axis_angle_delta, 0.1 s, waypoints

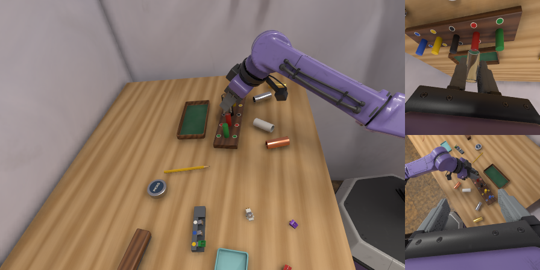R 513 -253 415, 40 55 -73, 79 -61 -2, 94. L 658 -72 108, 46 -37 -81, 62 78 0, 24. Camera 681 490 512, 9 -73 -67, -99 3 -17

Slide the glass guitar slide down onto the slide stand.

right position: 0.0 0.0 0.0
left position: 0.0 0.0 -0.6; rotation: -0.50 -0.87 0.03 0.1; gripper: 1.7
